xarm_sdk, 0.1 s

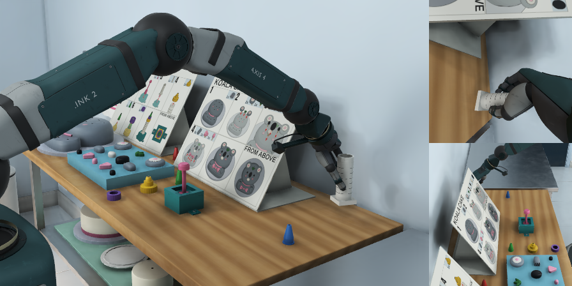R 835 -62 894, 23 -41 -88, 88 47 1, 29, tips 15 25 124, 21 68 125, 4 69 125. Base. Camera -116 -687 1285, 64 72 -27, 75 -66 1
arm.set_servo_cartesian([835.3, -62.5, 894.2, 179.6, 28.3, 118.0])
arm.set_gripper_position(254)
arm.move_thumb(14.9, 24.5, 124.4)
arm.move_index(21.3, 67.9, 125.3)
arm.move_middle(4.2, 68.6, 125.3)
base.move(0.0, 0.0, 0.0)

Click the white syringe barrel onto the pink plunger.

arm.set_servo_cartesian([800.2, -44.7, 919.0, 179.6, 28.3, 119.5])
arm.set_gripper_position(122)
arm.move_thumb(16.1, 41.2, 120.0)
arm.move_index(20.3, 58.0, 123.0)
arm.move_middle(4.4, 63.3, 123.6)
base.move(-0.2, 0.0, 0.0)
